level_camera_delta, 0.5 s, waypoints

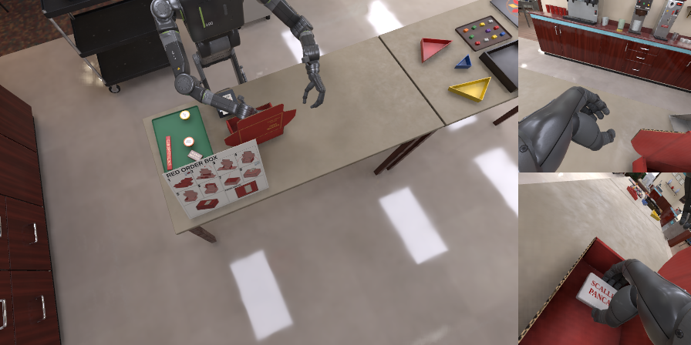R -14 1273 762, -1 100 0, 91 1 42, 51, tips 15 14 124, 21 80 126, 4 79 125, -13 79 121, -27 75 109. L 203 1103 763, -42 71 -57, -80 0 59, 28, tips 15 -25 124, 21 -68 125, 4 -68 125, -12 -68 121, -28 -71 109. Base. Camera 1309, -3 94 35, 100 3 0

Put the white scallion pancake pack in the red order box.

R500519500499500500504t500498500i500502500m500502500r500503500l500503500 L501500500500500500499t500500500i500501500m500500500r500500500l500501500 B500500500
